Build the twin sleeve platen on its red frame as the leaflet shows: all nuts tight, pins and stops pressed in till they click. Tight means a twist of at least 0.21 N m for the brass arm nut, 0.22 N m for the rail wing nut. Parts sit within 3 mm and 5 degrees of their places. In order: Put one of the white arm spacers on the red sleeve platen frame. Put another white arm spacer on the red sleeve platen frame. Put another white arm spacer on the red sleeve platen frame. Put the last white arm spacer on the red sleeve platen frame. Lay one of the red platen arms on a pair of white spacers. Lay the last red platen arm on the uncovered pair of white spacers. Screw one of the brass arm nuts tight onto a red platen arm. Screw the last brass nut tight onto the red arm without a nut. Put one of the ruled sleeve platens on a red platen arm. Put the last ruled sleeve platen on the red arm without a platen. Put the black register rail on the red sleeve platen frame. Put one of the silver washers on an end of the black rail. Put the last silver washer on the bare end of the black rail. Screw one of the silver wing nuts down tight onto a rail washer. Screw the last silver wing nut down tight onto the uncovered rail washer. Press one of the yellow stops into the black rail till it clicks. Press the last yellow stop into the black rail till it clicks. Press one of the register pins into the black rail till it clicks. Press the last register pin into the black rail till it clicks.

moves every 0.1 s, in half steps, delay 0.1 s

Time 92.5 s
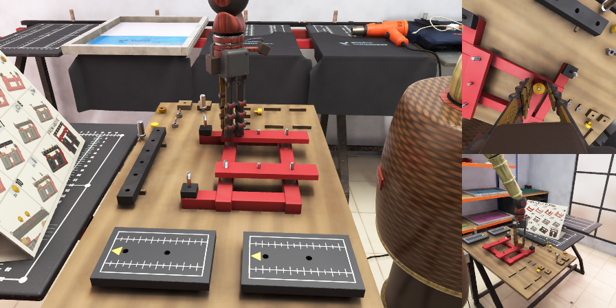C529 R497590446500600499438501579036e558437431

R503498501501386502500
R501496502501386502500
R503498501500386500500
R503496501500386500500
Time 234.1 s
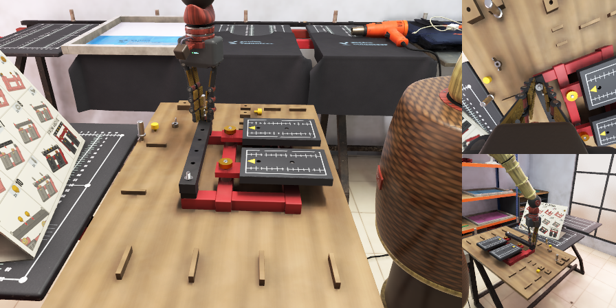C529 R482589461501600499593499463018e550444438

hold
hold
hold
hold
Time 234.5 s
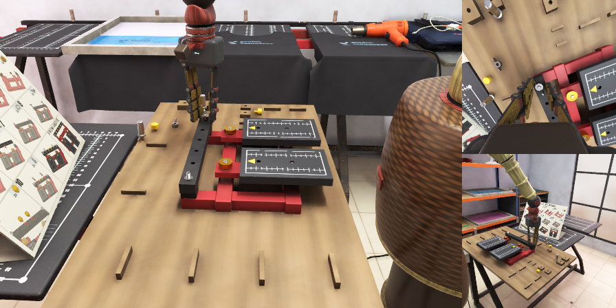C529 R482589461500600499592500462032e550444438

hold
hold
R504478500500506500500
R506460501500502500497
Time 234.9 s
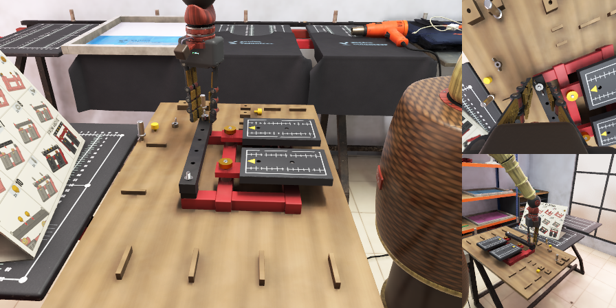C529 R482588461500600499592499460032e551443437

R493450511501476502500
R482458523500444500500
R473472532500420500500
R473490532500404500500
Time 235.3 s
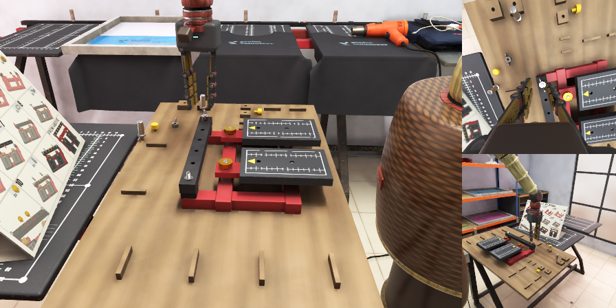C529 R479580465500600500600500494031e552441438

R475496528500398500500
R477494527500396500500
R480494525501396502500
R482496523501396502500
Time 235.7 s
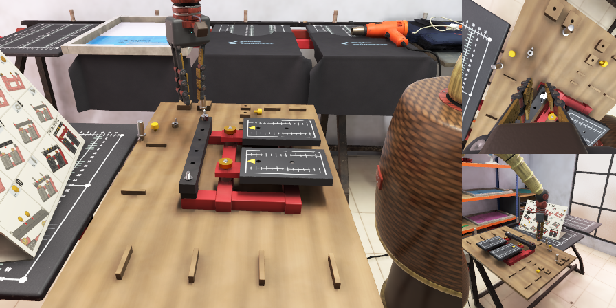C529 R473580470500600499577500564029e549444441

R482496523501396502500
R481498522501396502500
R481498522501396502500
R482500521502396499500
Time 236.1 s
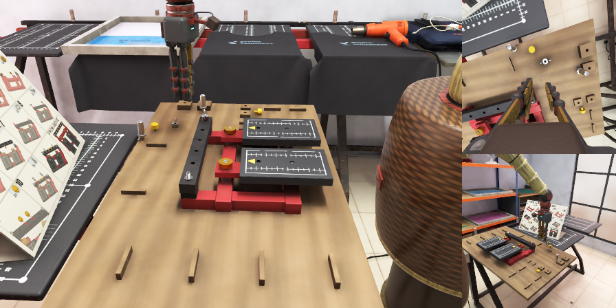C529 R469580475500600500512500599029e546447444

R481500522502396499500
R481504522500396500500
R480506525501396502500
R483512522501396502500
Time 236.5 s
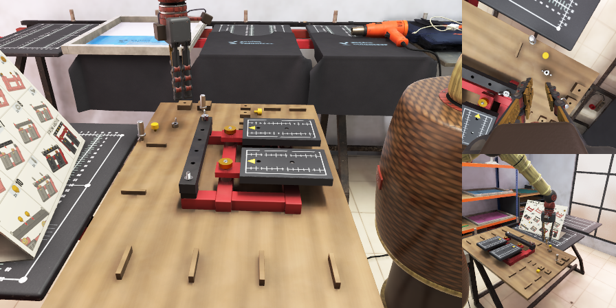C529 R464581480500600500440500580029e543451446

R484520520500396500500
R486530516500400500500
R490538511501418502500
R494544506501440502500
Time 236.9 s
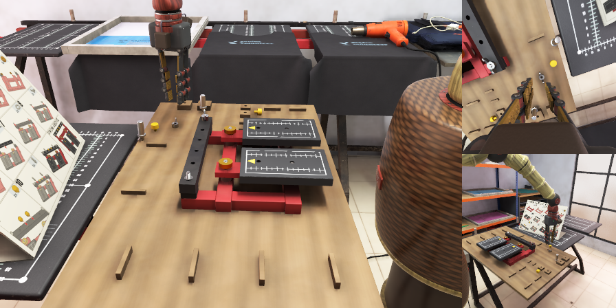C529 R461588484500600500403500523029e539457449

R500540500501468502500
R502532499
R503516498
R503504498500500500500
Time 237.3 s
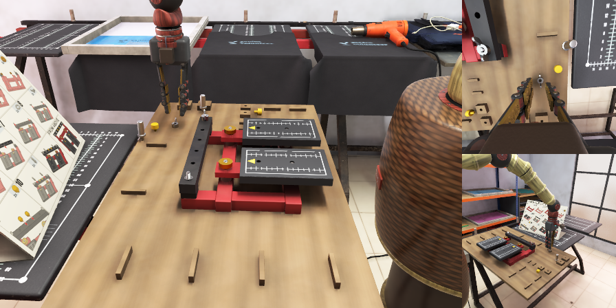C529 R461595484500600500400500509029e537461450

hold
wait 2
R498506497500496500500
R494518494500492500500
R494530494
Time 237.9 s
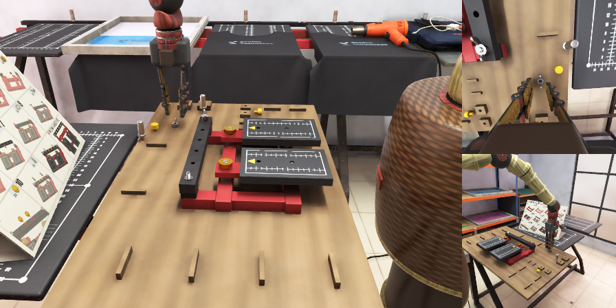C529 R460596484500600500400500507029e536463450

R498532497498496501480
R502528499
R504520500501500502500
R502508499
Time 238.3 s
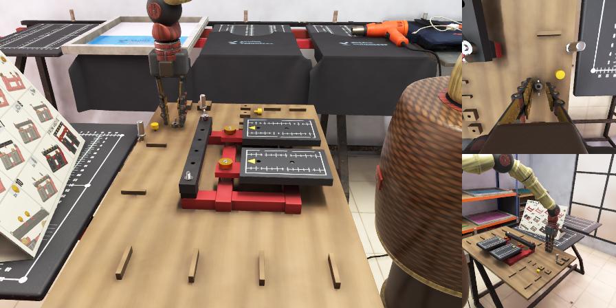C529 R459603484500600499400500504026e534468451

hold
hold
hold
hold
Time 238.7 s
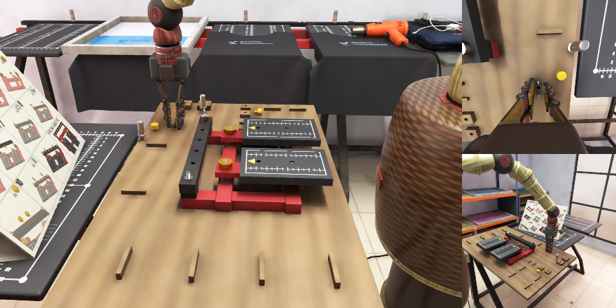C529 R459604483500600500400500504016e534468451

hold
hold
R503478498500500500504
R502456499
R502424499
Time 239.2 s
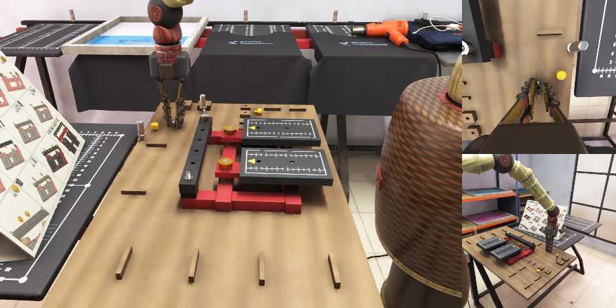C529 R459601483499600500400499504016e535465451

R504406495
R507398477500490500500
R512406452499480498500
R519432422499468498500
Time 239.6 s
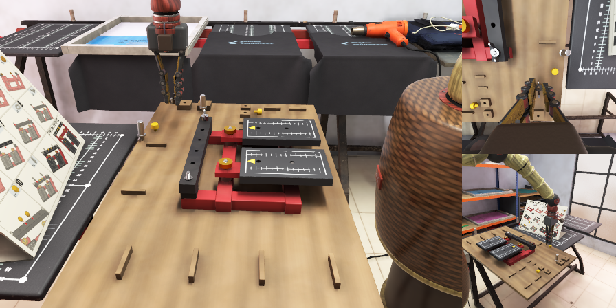C529 R460582479499600500400499498016e542452446

R524460400499458498500
R525484387499448498500
R525494387499444498500
R525496387499440498500
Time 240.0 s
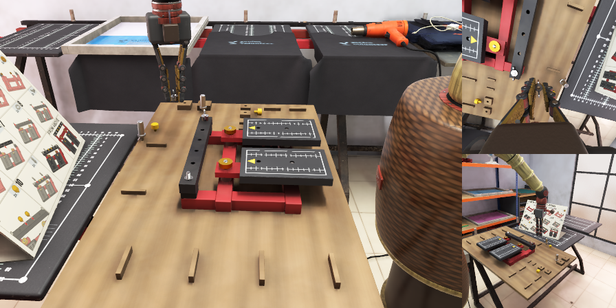C529 R465577457499600500407500463016e546444434

R528496387499436498500
R528496387498434501500
R529496389498434501500
R527496390497436499500
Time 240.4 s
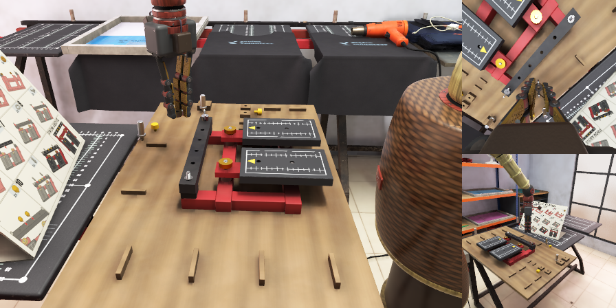C529 R471577433499600501434500425016e550439422

R525496390499438498500
R525498390499444498500
R527498393497450499500
R525498406497460499500
